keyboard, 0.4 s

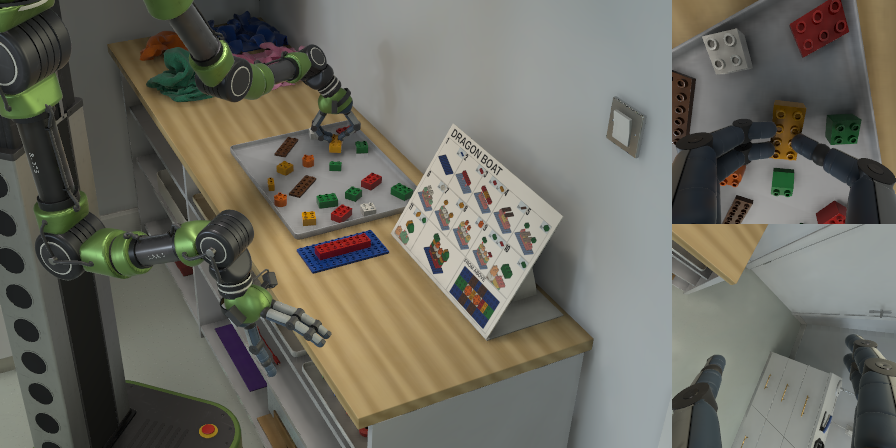R -71 1132 1283, 68 66 -31, 61 -75 -27, 126, tips 0 -75 146, 12 74 147, -12 74 147. L -2 1311 2335, 0 100 0, 100 0 -6, 15, tips 0 16 129, 12 -16 131, -12 -16 131. Base. Camera 2106, 0 56 83, 100 0 0

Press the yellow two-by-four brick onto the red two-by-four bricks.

L> d2 r32 s71 e6 x15 thumb 0 -1 0 index 0 1 0
